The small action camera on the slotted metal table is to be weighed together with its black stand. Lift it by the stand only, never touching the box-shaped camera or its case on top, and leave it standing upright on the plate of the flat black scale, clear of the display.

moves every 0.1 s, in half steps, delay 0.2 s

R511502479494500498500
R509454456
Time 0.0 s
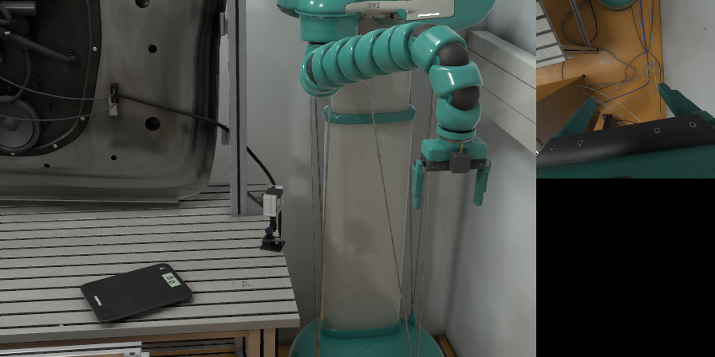C524 R589650552501600507599498512110e571583594

R508452464488500497500
R508444470490502499500
R506450474e436524496
Re438532498
R501482488e434528494
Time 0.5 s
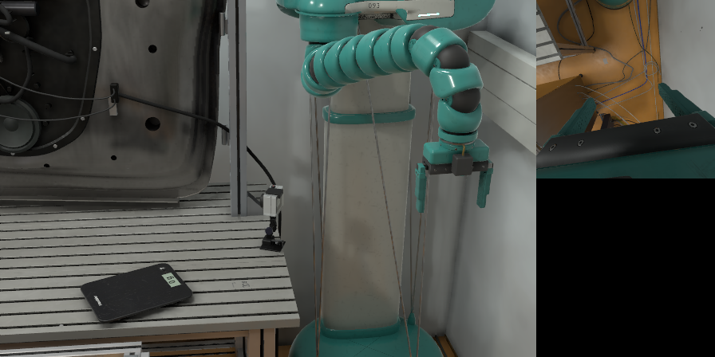C524 R590641547504600500599497512110e571580594

R498488494e438512492
R504482494e442500494
R506472492e444494495
R506468494e442492496
R506462492502498500500e442490496
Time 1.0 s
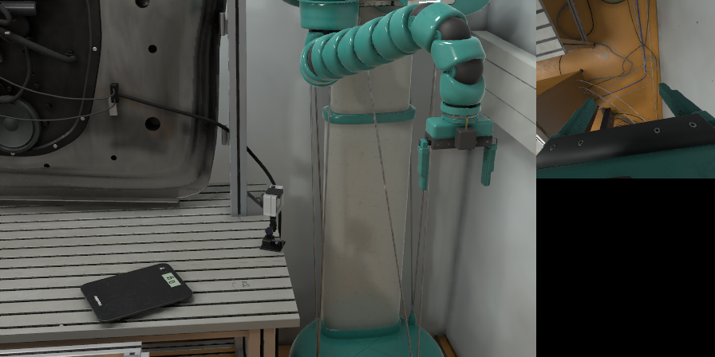C524 R589631547504600498599497511110e570572594

R507462488500498500500e442492496
R507460486500500500500e444490497
R507466486e444496497
R507464486500500500500e444496497
R507470486e442500496
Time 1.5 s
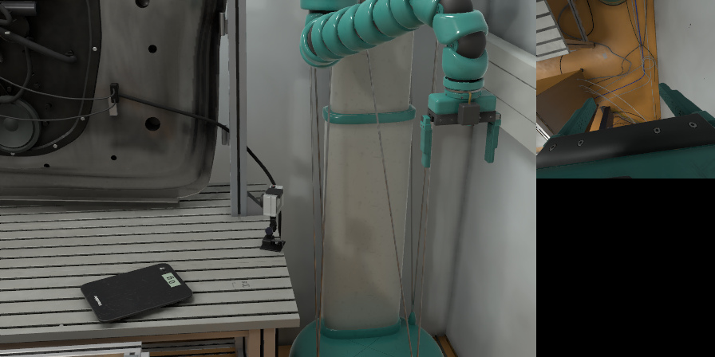C524 R590619546505600498599496511110e570561594

R507466486e444496497
R507466488500500502500e444498499
R507466488498500502500e444500499
R507462488e442496498
R507460486e442492496
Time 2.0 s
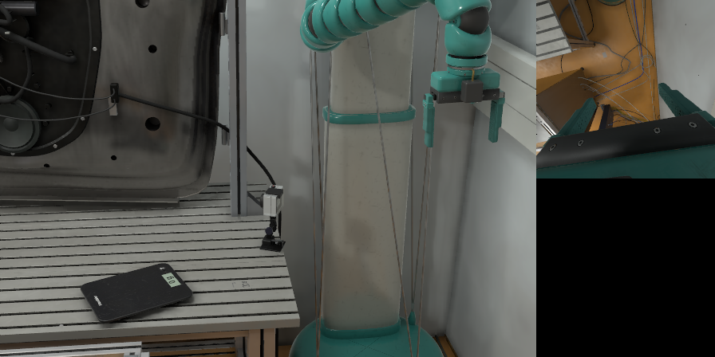C524 R590609546505600497599496511110e570551594

R509466487e444498497
R507480486500500500500e442510496
R507492488
hold
hold
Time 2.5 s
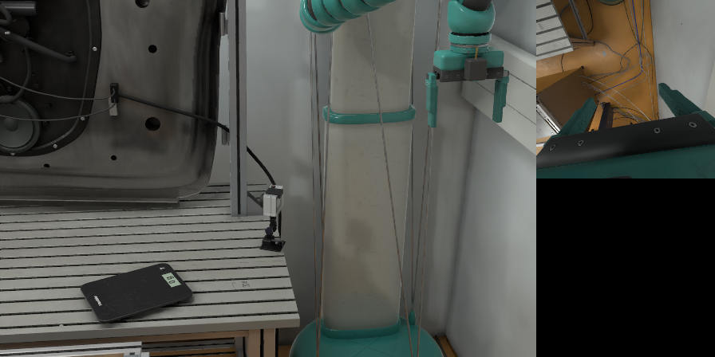C524 R590601545506600496599495511110e569543593

hold
hold
R487532509511496509476
R484554495508496506500e432538500
R475576486504494504500e422552499
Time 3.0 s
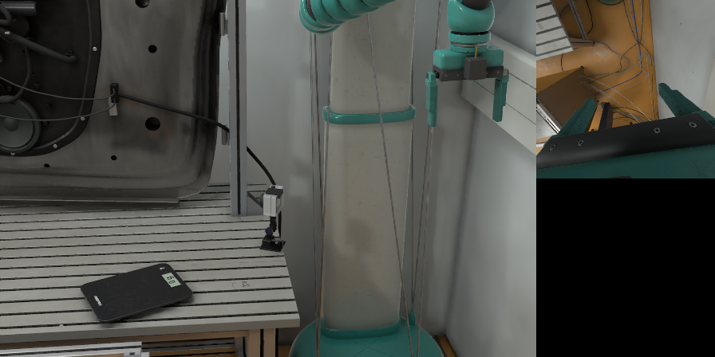C524 R589602547504600498599496511110e569544593

R460590492508492506500
R445598507513490509500
R441596518517490511500
R438590528521490513500
R436584536523490515500
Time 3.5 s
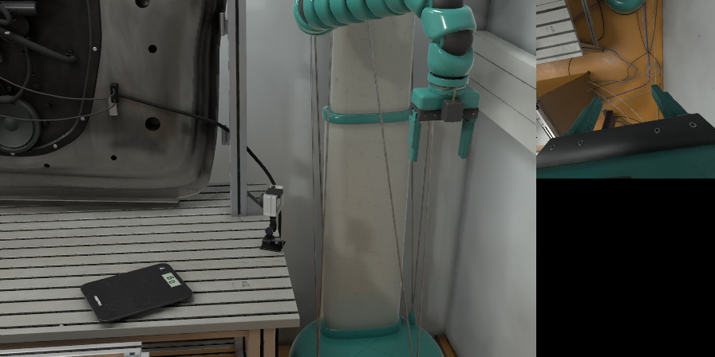C524 R577624550498600508598501519086e564555592

R435576546525488516500
R433572552529488516500
R430568556529488516500
R430564558531488516500
R426558562531486516500
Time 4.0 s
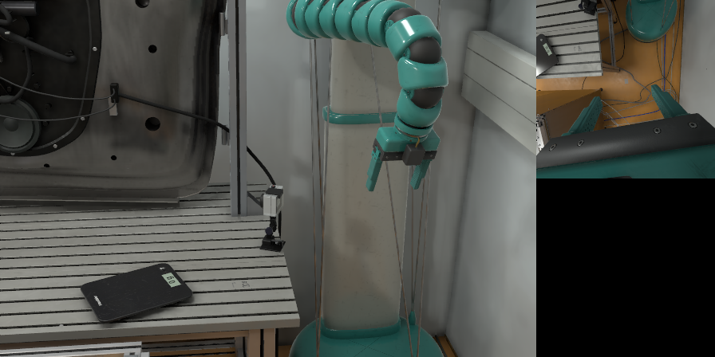C524 R559643564483594529595508530086e559567591

R426556564531484516500
R424552561529484516500
R426552562529484516500
R424552561529482516500
R426554562527480514500
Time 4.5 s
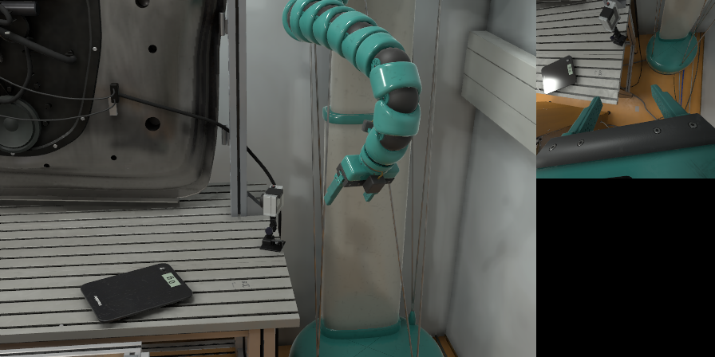C524 R539658582466580550589510544086e555577591

R428558562527478514500
R430562560525476514500
R438568558525474512500
R444570559523472513500
R460574562523472513500
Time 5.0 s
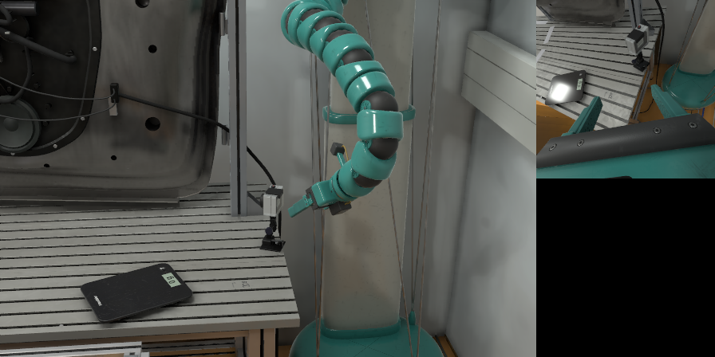C524 R520673599448562558578507563086e553592594

R474576569521470515500
R492572572521470517500
R509568575521470517500
R527560576519472519500
R537554576519474519500
